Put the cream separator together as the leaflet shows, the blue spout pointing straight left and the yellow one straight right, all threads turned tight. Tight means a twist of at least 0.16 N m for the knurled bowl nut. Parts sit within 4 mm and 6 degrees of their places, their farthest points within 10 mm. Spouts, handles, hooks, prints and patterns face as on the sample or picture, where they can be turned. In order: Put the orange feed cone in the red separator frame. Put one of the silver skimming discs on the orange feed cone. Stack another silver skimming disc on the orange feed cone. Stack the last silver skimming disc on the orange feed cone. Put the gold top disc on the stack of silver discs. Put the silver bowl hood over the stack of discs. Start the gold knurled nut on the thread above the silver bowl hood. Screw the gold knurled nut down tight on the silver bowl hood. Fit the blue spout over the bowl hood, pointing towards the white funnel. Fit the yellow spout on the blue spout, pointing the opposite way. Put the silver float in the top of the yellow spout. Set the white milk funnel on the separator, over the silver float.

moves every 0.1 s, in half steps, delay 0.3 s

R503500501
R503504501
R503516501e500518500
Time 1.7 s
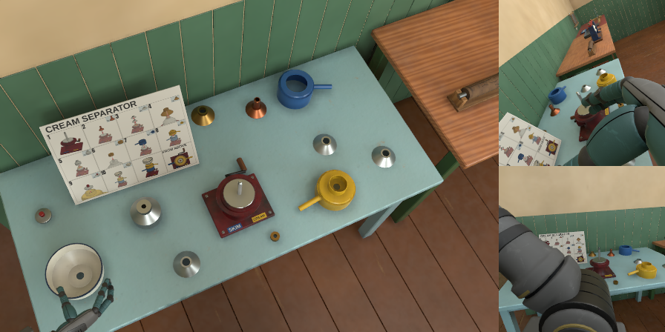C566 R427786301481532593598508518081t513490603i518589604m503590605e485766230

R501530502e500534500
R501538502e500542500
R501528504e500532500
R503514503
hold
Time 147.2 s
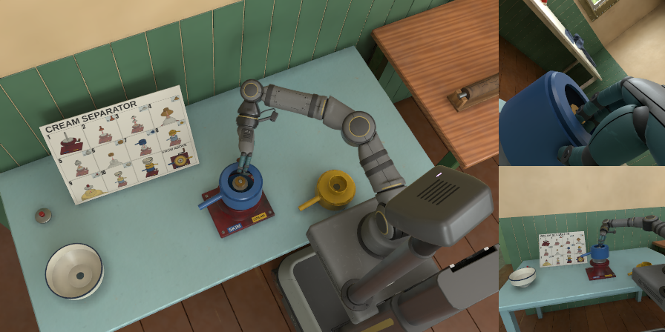C566 R515842401487590459492458410022t512521604i517555605m503557605e593805415

R502522499
R501510497
hold
hold
R502502499498498501500t500507499i500496499m500498499
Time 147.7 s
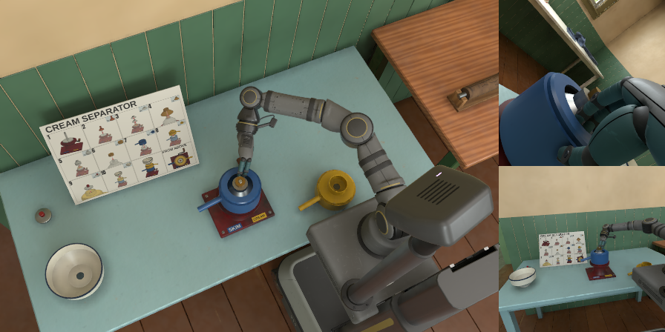C566 R515849402487590459491458410022t512521604i517555605m503556605e593808416

R500502500496498500500t500501500i500501500m500499500
R500502500492500501500t500499500m500501500
R501502502489500500500t500499500i500502500m500502500
R501500502487500501500t500499500i500503501m500503500
R501500502490500502500t500499500i500504501m500503500
R500500500492500501500t500497499i500506500m500504500
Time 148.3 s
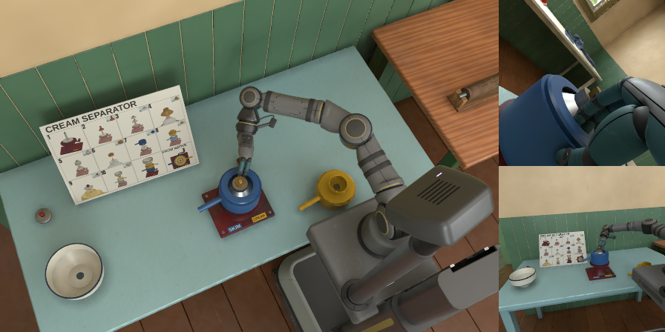C566 R515849402487589456492455411026t512518605i517555605m503557605e592810416

Ri500507500
Ri500507500
Rt501500500
Ri500505500
Rm500502500
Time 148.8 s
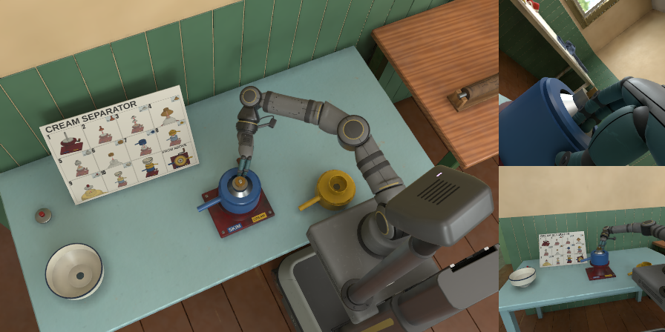C566 R515849402487586451492450414033t512515604i517560605m503561605e591812416

R501488497i500505501
R502470499
R502444499m500503500e506484500
R502420499i500498500e503472497
R504414500t500494501i500504500m500507501
R504420500t500489501i500510500m500511501
R516442502504506499500t500484500i500516500m500515500
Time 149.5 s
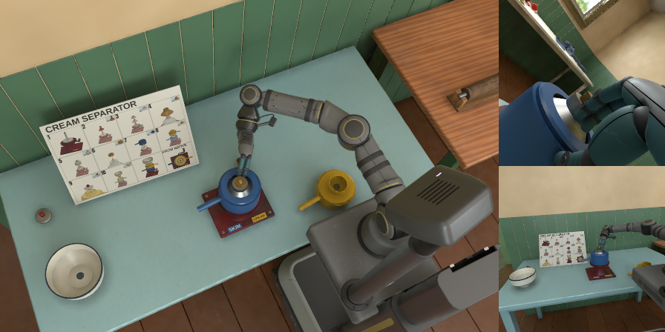C566 R515842402487586451492450414036t512515604i517564606m503563605e592810416

R531466503507512495500t500485500i500515500m501515500
R553488504511522489500
R575504504514528486500
R590516505515534483500
R598524504514538481500
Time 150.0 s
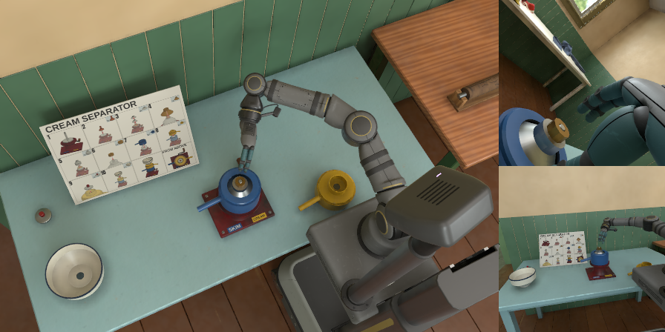C566 R519832402486588455486453413073t512497605i517583606m504582606e598802417

R602530502513538478500
R602534502512538476500
R603536499510538477500
R603538499509538475500e604454452
R602538498507538475500
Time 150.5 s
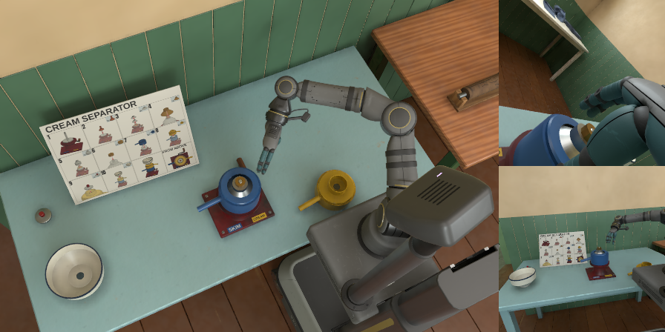C566 R536836403488593466461464415076t512495605i517584606m504583605e624790415

R602540498505538474500
R602542498505540474500
R604544497503540475500
R604546497503540475500
R606548496500538474500
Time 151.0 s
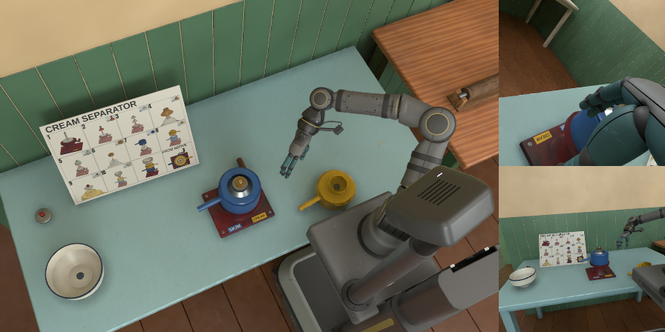C566 R559845403497597475432479430076t512495605i517584606m504583605e644781404

R605552494498538475500
R605556492497538475500
R593556495496534478500
R576554495495528483500
R552542496497518488500
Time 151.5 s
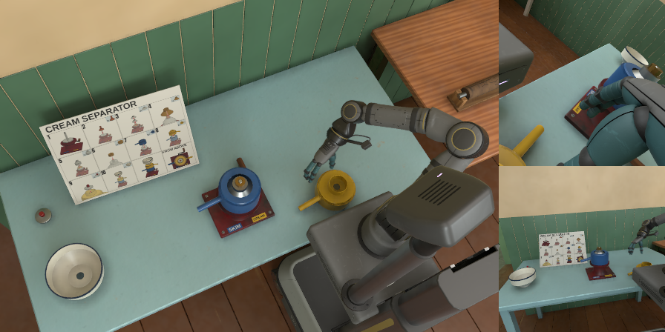C566 R581855403507597475413493452076t512495605i517584606m504583605e655775389

R529526497
R511510500499504496500
hold
hold
hold
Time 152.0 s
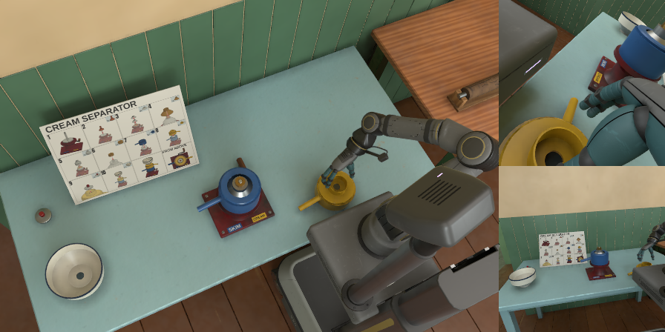C566 R592863401511595472407499463076t512495605i517584606m504583605e657774385

hold
hold
hold
R499500503
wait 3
R501522502
R501542502t501502500i500498500m500498500
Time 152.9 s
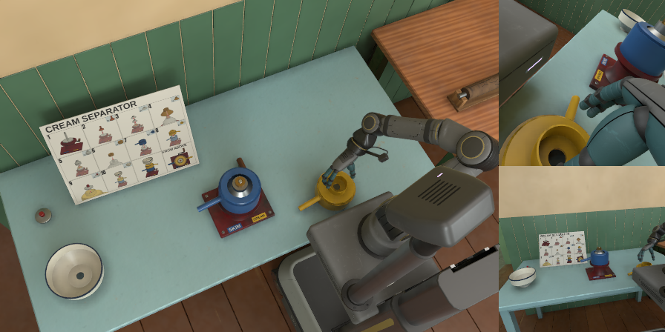C566 R592863402511595471407500464076t512495605i517584606m504583605e657774385

R499552503t501504500i500496500m500496500
R499546503m500495500
R498530501503502501500t500503500i500497500m500495500
R500514500t500503500i500497500m500495500
Rt500503500i500497500m500495500
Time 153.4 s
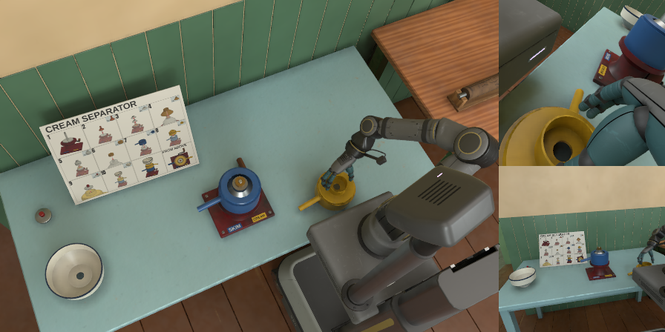C566 R592870402511595471407500464068t513499605i517580606m504580605e657777390

R500500500500500500500t500503500i500497500m500495500
Rt500503500i500497500m500495500
Rt500503500i501497500m500495500
Rt500498500i501497500m499500500
Ri500497500
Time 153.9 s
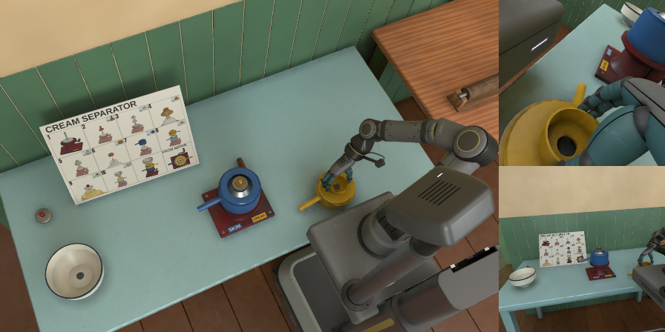C566 R592872402511595472407500464058t513503605i517575606m504572606e657778390

Ri500496500
R501500502t500499500
Rt500503500i500499500m500498500
Rt500510500i500496499m501496499
Rt500517500i499492499m501494499
Ri499491500
Rt501517499i499489499m500493499
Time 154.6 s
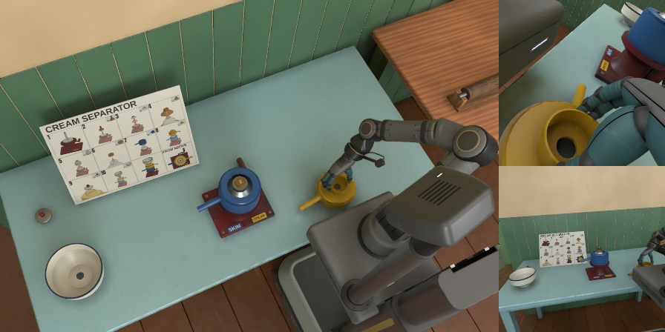C566 R592872402511595472407500464056t513503605i518571605m503571605e657778390

hold
hold
Ri500489499
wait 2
R500486500
R500472500
R500448500
R500428500
R500402500
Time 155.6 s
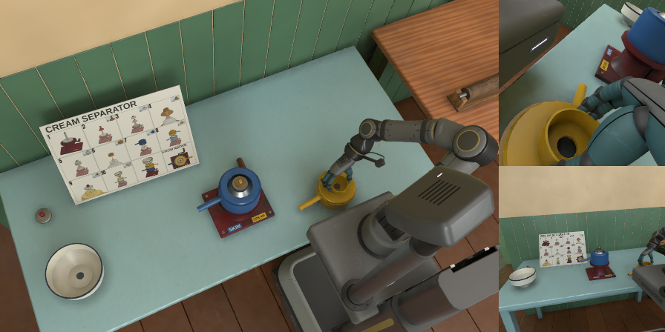C566 R592871402510595472407500464054t513503605i518570605m503570605e657777389

R500384500
R500372500
R500368500
R501366502
R500366500
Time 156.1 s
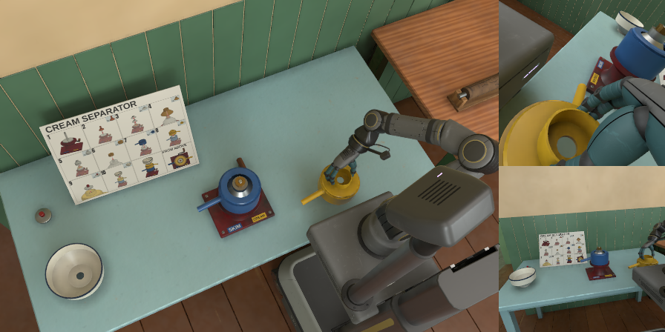C566 R592854402511595472407500464054t513503605i518570605m503570605e657769377

R501370502
R500376500
R501396502
R500418500
R500450500
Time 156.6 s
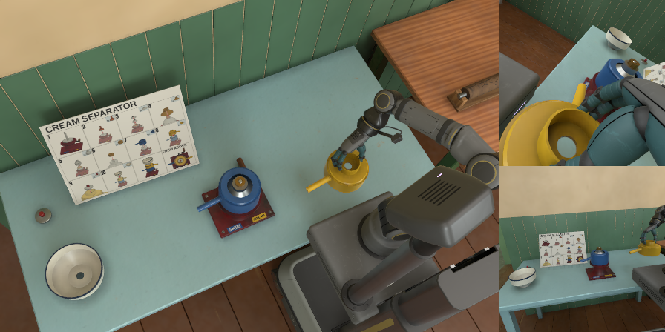C566 R592827402511595472407500464054t513503605i518570605m503570605e658767367

R500474500e494496496
hold
hold
hold
hold
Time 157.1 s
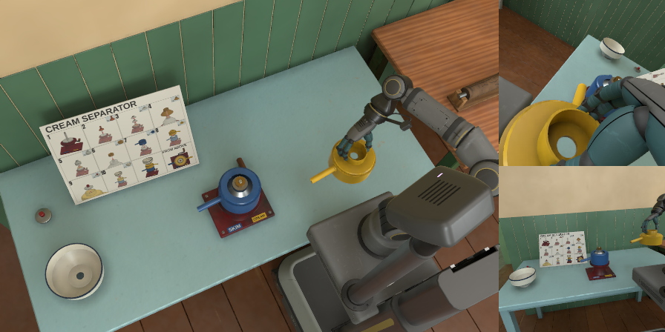C566 R592814402511595472407500464054t513503605i518570605m503570605e658767365

B500504500
B499510500
B498517500
B497523500
B497530500
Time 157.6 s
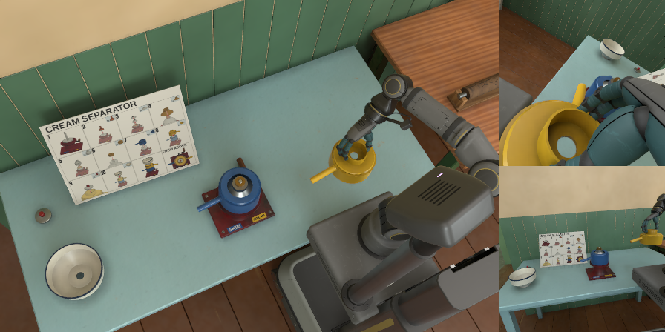C566 R591814402510595471407500464054t513503605i518570605m503570605e656767364

B496537500
B495543500
B495549500
B495554500
B494559500
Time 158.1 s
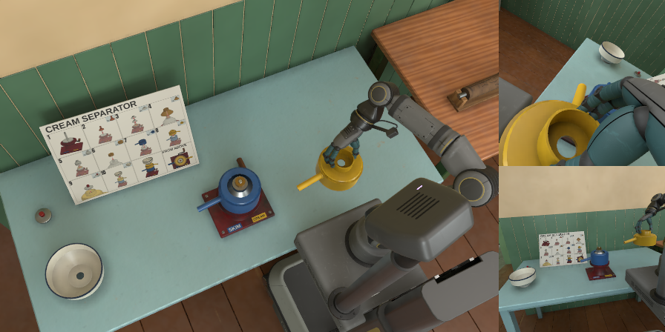C566 R576814392511595471407500464054t513503605i518570605m503570605e642767355

B493562499
B493566499
B493569500
B492572500
B492573500
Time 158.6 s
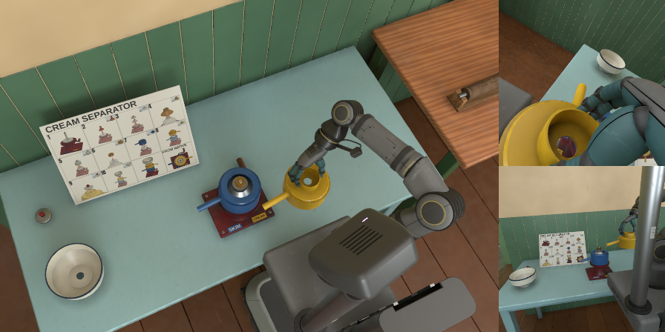C566 R549814376511595471407500464054t513503605i518570605m503570605e615767339

B492574500
B492574500
B492574499
B492573499
B493571500
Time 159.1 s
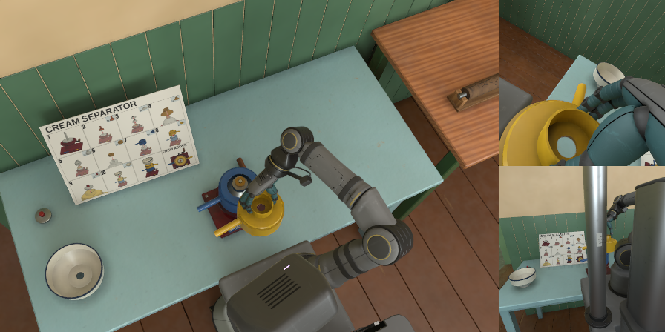C566 R516814355511595471407500464054t513503605i518570605m503570605e581767319

B493569500
B493566500
B493562500
B494558500
B494553500
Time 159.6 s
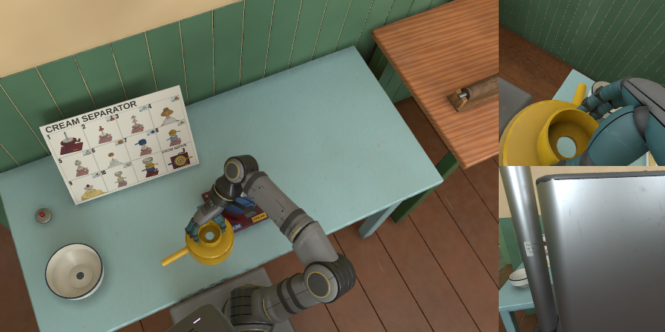C566 R484814336511595471406500465054t513503605i518570605m503570605e549767299

B495548500
B496542500
B496536500
B497529500
B497523499
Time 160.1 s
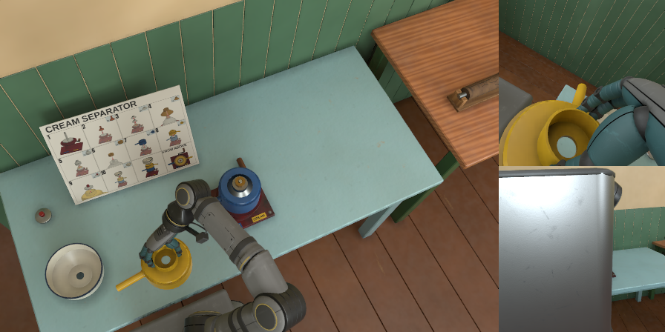C566 R462814323511595472406500465054t513503605i518570605m503570605e526767285

B498516499
B499509500
hold
hold
hold
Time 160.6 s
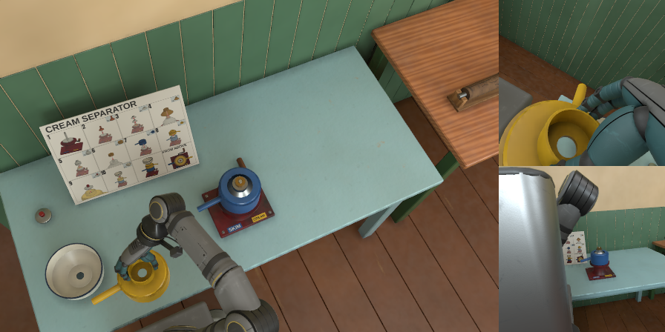C566 R451814316511595472406500465054t513503605i518570605m503570605e517767279

hold
hold
R506508519500506500500
R512518540500516500500
R522522571500528500500
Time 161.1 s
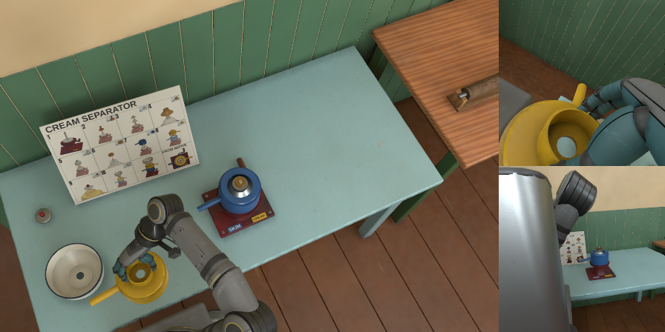C566 R451814316511595471406500465054t513503605i518570605m503570605e517767279

R529520594500538500500
R535514609500544500500
R539510614500548500500
R541506613502548499500
R540504611502550499500
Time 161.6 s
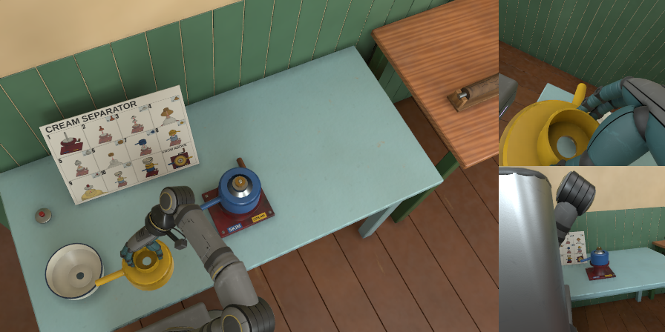C566 R455818330505595470401499483054t513503605i518570605m503570605e515766283

R538502605502550499500
R539502603500550500500
R539500596500550500500
R540500594500550500500
R538498590502550499500
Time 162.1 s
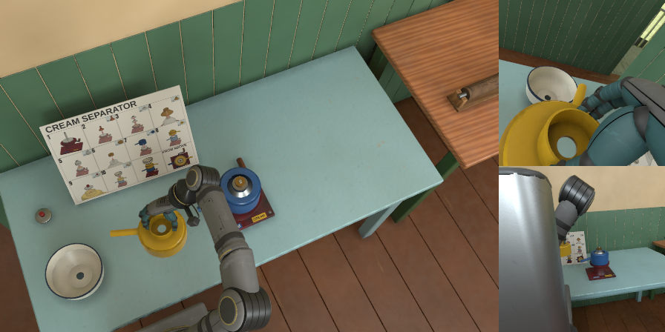C566 R463819351494595470401500517054t513503605i518570605m503570605e514767290

R537498586502550499500
R537498580502550499500
R537498576500550500500
R537498571500550500500
R537496569500550500500
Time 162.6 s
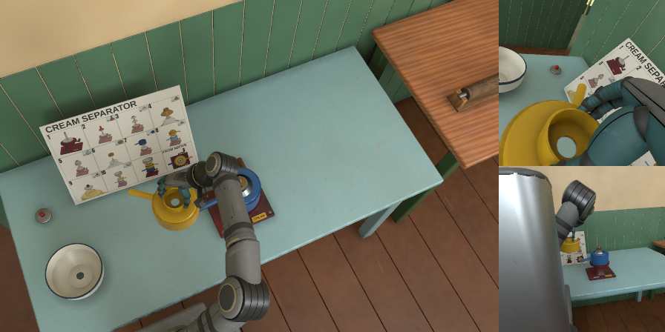C566 R470819370484595473413500550054t513503605i518570605m503570605e513769294

R537496565502550499500
R535496561502550499500
R536496557502550499500
R534496553502548499500
R535496549500548500500
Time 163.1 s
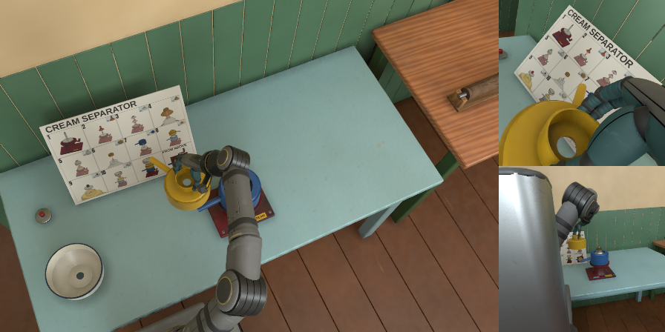C566 R477818384476595480436500577054t513503605i518570605m503570605e512769297

R535496544500548500500
R533496540500550500500
R534494536502550499500
R532496532502550499500
R533496530500550500500
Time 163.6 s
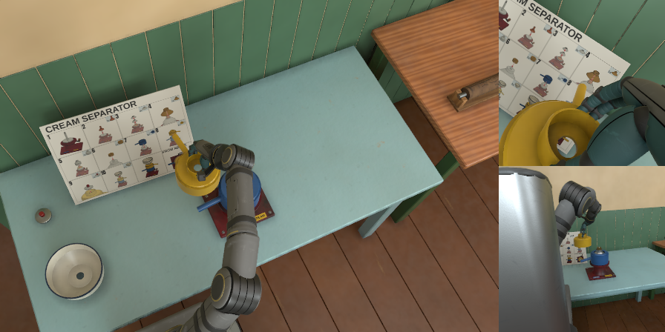C566 R484818394471595489466500594054t513503605i518570605m503570605e508767297

R534496525500550500500
R532496521500550500500
R533496517499550498500
R531496513499550498500
R530496510500548500500
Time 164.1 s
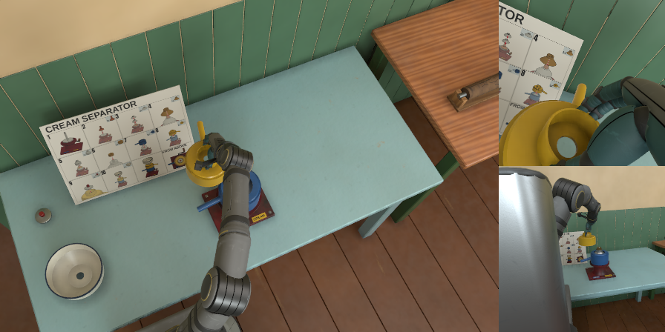C566 R492817400469595501504500600054t513503605i518570605m503570605e503764296

R531494507502548499500
R531496503502548499500
R532496498499550498500
R530496494500550500500
R530496490500550500500
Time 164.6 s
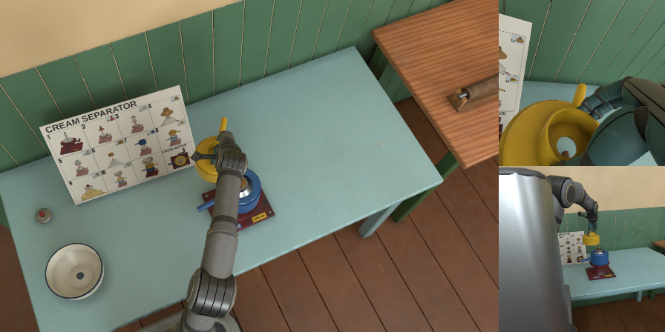C566 R498817402471595510534500594054t513503605i518570605m503570605e496761295

R529496486500550500500
R529496482500550500500
R528496478500550500500
R529498475500550500500
R527500472499550498500
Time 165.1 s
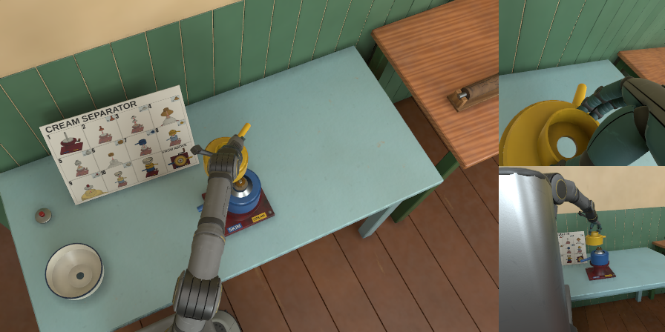C566 R504817400477595520567500574054t513503605i518570605m503570605e489759293

R529500469499550498500
R529502465501548497500
R526502464502546499500
R523504467500540500500
R517504472500532500500
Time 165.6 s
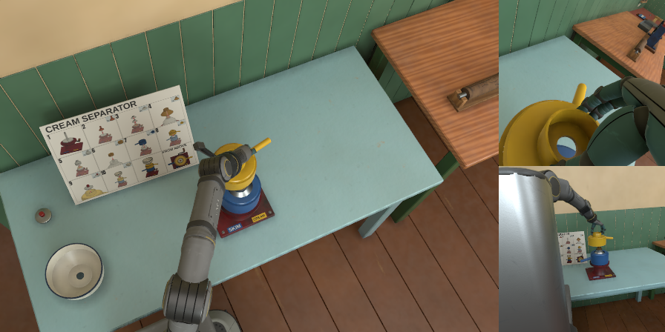C566 R510817395485595526587500550054t513503605i518570605m503570605e485757291

R510504483500520500500
R505502491
hold
hold
hold
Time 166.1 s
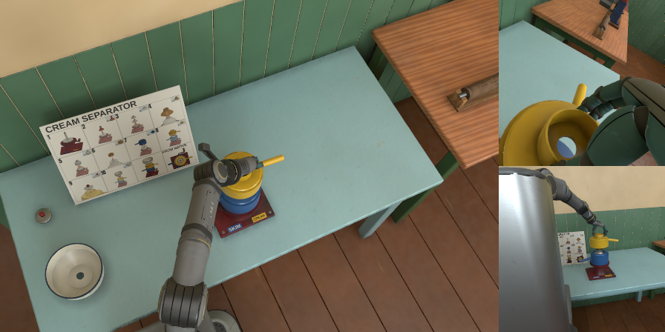C566 R514818390491595529595500531054t513503605i518570605m503570605e483757289

R500512500496502500500
R500526500493502499500
R500540500
R500548500
R500550500
R498550501
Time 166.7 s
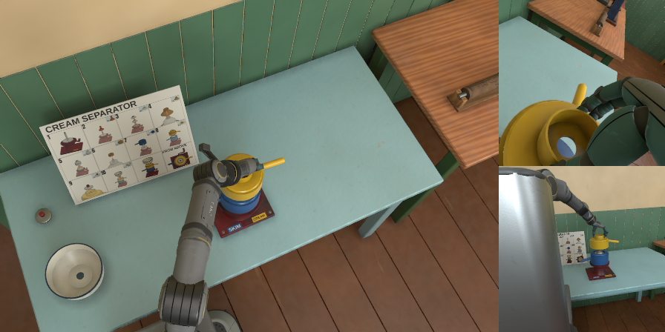C566 R514821389492596527595500530054t513503605i518570605m503570605e484757291

R498542501
R500532500
R500518500
hold
R500502500
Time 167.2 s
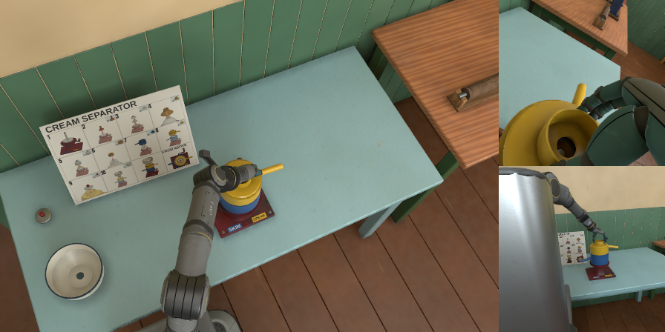C566 R514831389492596527595500530054t513503605i518570605m503570605e484758294

hold
hold
hold
R500500500t500512500i500492500m500495500
Rt500504500i500497500m500498500
Rt500499500i500501500m500501500
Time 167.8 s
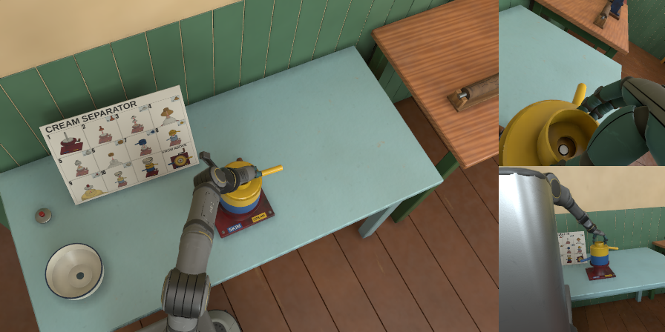C566 R514832389492596527595500530056t513502605i518571605m503571605e485758294

Rt500499500i500501500m500501500
Rt500499500i500502500m500502500
Rt500498500i500502500m500503500
Rt500495500i500507500m500507500
Rt500495500i500508500m500508500
Rt500498500
Rt500501500i499503500
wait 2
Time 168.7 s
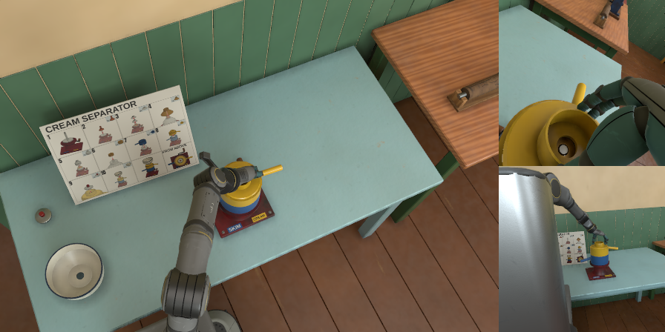C566 R514832389492596527595500530071t513497605i518581605m503580605e485758294

R501478502
R498456501t500503500i500498500m500497500
R492446501499498498500t500508500i500492500m500492500
R480452499499494498500t500512500i500489500m500488500
R452466498497484499500t500511500i500489500m500488500
R421480495496474500500t500511500i500489500m500488500
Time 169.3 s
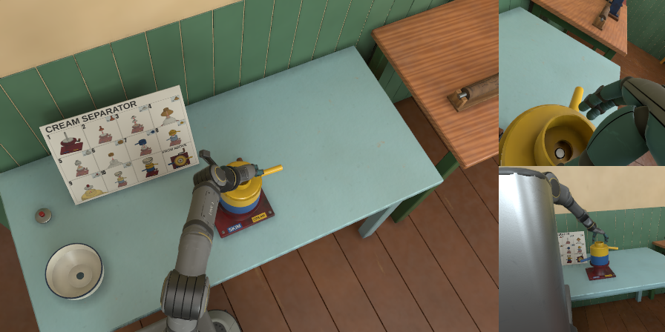C566 R513827389492596527595500530064t513501605i517578606m503577605e484758293

R389492493495464498500t500510500i500489500m500495500
R369502490494456496500t500508500i500495500m500494500
R361508491494454496500t500503500i500495500
R358512490494452496500t500499500i500498500m500499500
R356516491492452497500t500504499i500495499m500498499
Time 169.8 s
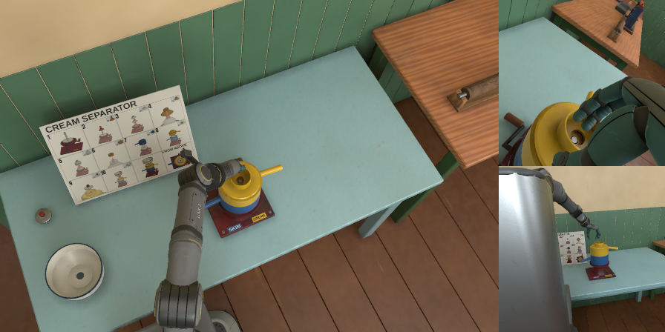C566 R497823388489597522588499547033t513517605i517562606m503563606e481756288

R357518488494452496500t500502500i500499500m500499500
R356520489494452496500t500504499i500497499m500498499
R358522490494452496500t499500500i500501500m500499500
R358524490494452496500t500499500e493506526
R358528490495454493500e494510535
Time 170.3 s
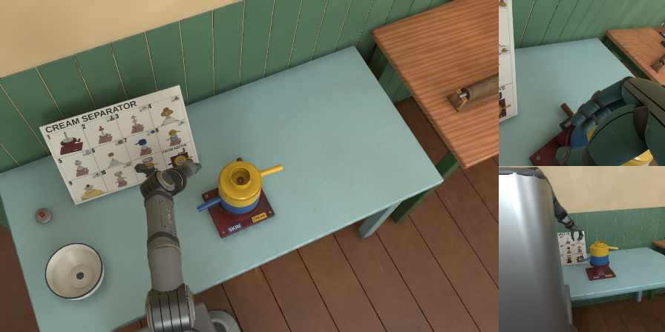C566 R465826385486598513565499576025t513521604i517557605m503559605e477756286

R358528490496454495500
R358530490498454494500
R358532490498452494500
R360536489498452494500
R360538489498454494500
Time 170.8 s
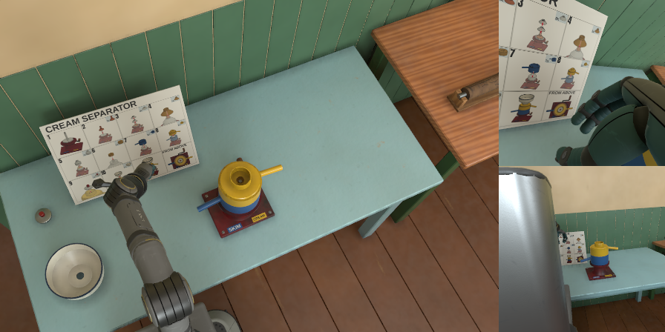C566 R436832383488599506537499593027t513519604i517559605m503559605e475758293

R360542489498454494500
R362544489500454494500
R364548488500454494500
R366550489501456493500
R366556489501456493500e443562557
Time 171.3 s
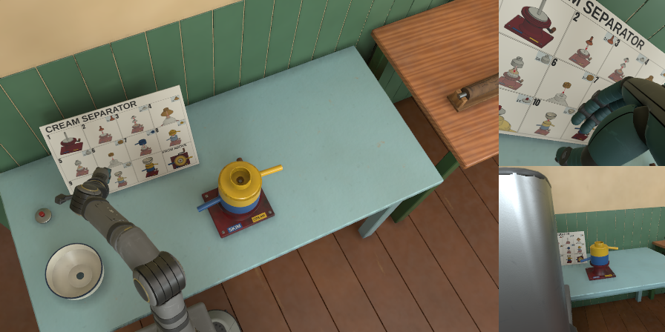C566 R410839381491600501508500600027t513519604i517559605m503559605e469764304

R369560490502458495500e438570555
R373568489500458496500
R377574489500460496500
R384584491502462495500
R396594492503466497500
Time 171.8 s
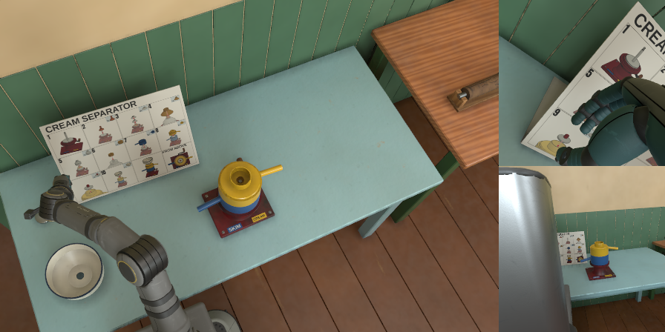C566 R381852378497600499475500597027t513519604i517559605m503559605e457777316

R412600495503470497500
R436592496504478499500
R460576497502484499500
R480548499
hold
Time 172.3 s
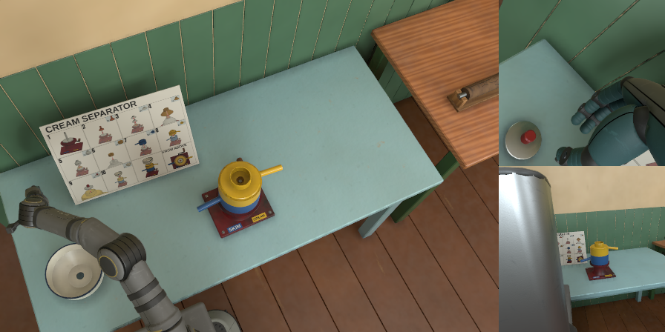C566 R362871376500600500455500589027t513519604i517559605m503559605e443795321

hold
hold
hold
hold
hold
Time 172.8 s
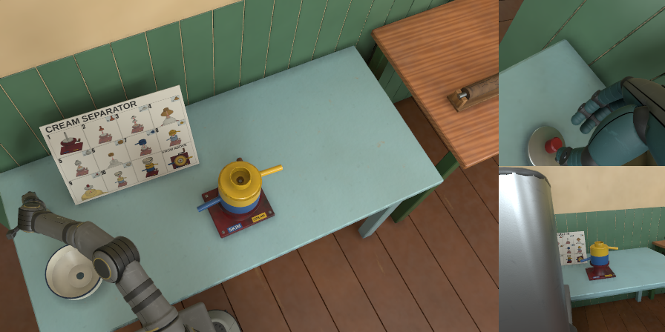C566 R360876376500600500453500588027t513519604i517559605m503559605e440800321

R504496500
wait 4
R501520502
R499540503t500502500i500498500m500498500
R499548503t500504500i500496500m500495500
R499542503t500504500
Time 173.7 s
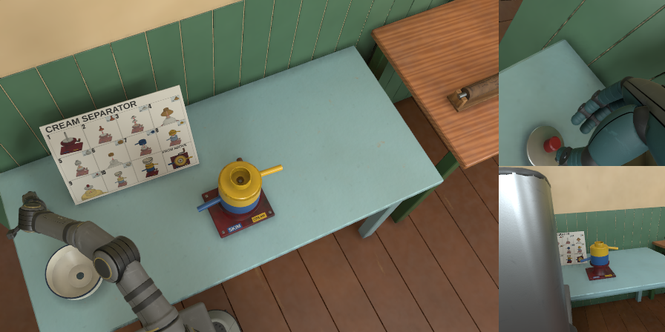C566 R360876376500600500453500588027t513519604i517559605m503559605e440800321

R501526502t500504500i500496500m500495500
Rt500504500i500496500m500495500
Ri500496500m500495500
Rt500504500i500496500m500495500
Rt500504500i500496500m500495500
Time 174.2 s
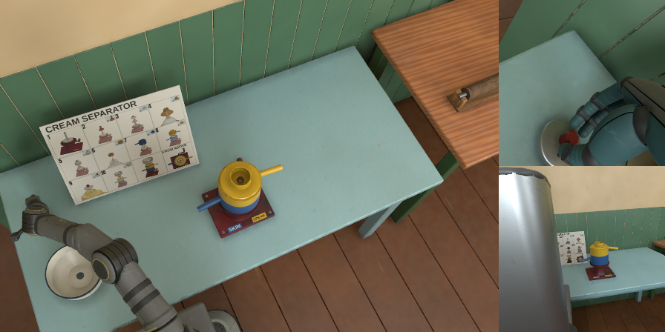C566 R360883377500600500453500588016t513525604i517553605m503552605e438805321

Rt500499500i500499500m500495500
Rt500502499i500499499m500499499
Rt500506498i500497499
R502492499t500506499
R503478501t500504499i500498500
